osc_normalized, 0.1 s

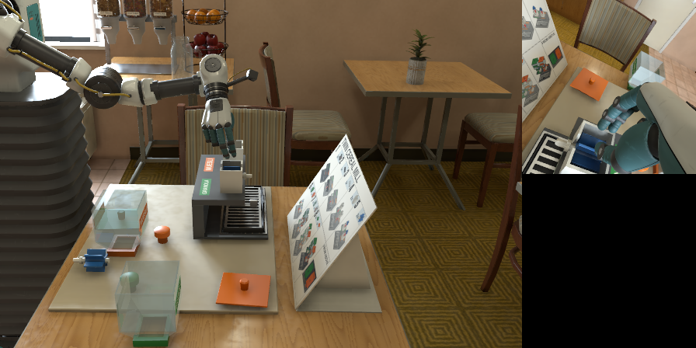R 634 -288 1002, 21 -9 -97, -9 -99 7, 16, tips 15 32 124, 24 61 125, 6 66 126, -10 41 64, -22 40 58. Base. Camera 659 -1543 1516, 4 91 -42, 100 -3 2

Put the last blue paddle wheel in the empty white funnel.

[-0.084, -0.106, -0.008, 0.048, 0.024, -0.028, 0.64, 0.000, 0.000, 0.000, 0.000, 0.000, 0.000, 0.000, 0.000, 0.000, 0.000, 0.000, 0.000, 0.000, 0.000, 0.000, 0.000, 0.000, 0.000]
